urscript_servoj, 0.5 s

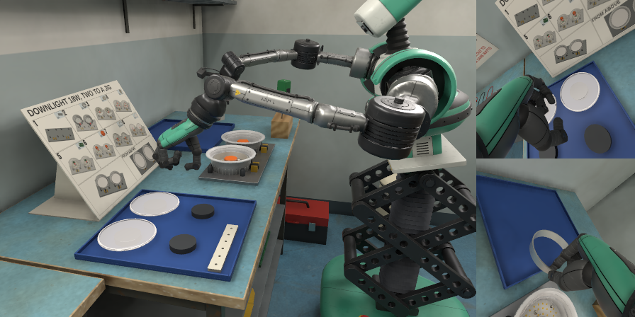R joints 113 6 -100 63 66 -97 105, 655 -40 904, 0 0 -100, 63 -77 0, 0, tips 14 42 124, 16 53 125, 6 45 63, -10 43 56, -22 42 51. L joints 82 78 -60 91 72 -65 24, 591 468 904, -1 0 -100, -98 -18 1, 14, tips 17 -26 106, 18 -68 108, 6 -44 74, -10 -40 66, -21 -39 59. Torso joints 160. Base. Camera 279 1168 1229, 22 -91 -36, -97 -24 0
servoj([1.9725, 0.1064, -1.7369, 1.0996, 1.1586, -1.6950, 1.8351]) # right
rq_move(255) # right
set_thumb([0.014, 0.042, 0.124]) # right
set_index([0.016, 0.053, 0.125]) # right
set_middle([0.006, 0.045, 0.063]) # right
set_ring([-0.010, 0.043, 0.056]) # right
set_little([-0.022, 0.042, 0.051]) # right
servoj([1.4339, 1.3594, -1.0453, 1.5856, 1.2549, -1.1364, 0.4116]) # left
rq_move(217) # left
set_thumb([0.017, -0.026, 0.106]) # left
set_index([0.018, -0.068, 0.108]) # left
set_middle([0.006, -0.044, 0.074]) # left
set_ring([-0.010, -0.040, 0.066]) # left
set_little([-0.021, -0.039, 0.059]) # left
set_torso([0.160])
set_base([0.000, 0.000, 0.0000])

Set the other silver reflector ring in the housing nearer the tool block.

servoj([2.0077, 0.1833, -1.7031, 1.4248, 1.2033, -1.8010, 2.0115]) # right
set_thumb([0.021, 0.069, 0.111]) # right
set_index([0.023, 0.026, 0.111]) # right
servoj([1.4333, 1.3595, -1.0459, 1.5860, 1.2539, -1.1358, 0.4125]) # left
rq_move(216) # left
set_index([0.017, -0.068, 0.108]) # left
set_middle([0.006, -0.043, 0.074]) # left
set_ring([-0.010, -0.040, 0.065]) # left
set_base([0.000, 0.000, 0.0001])
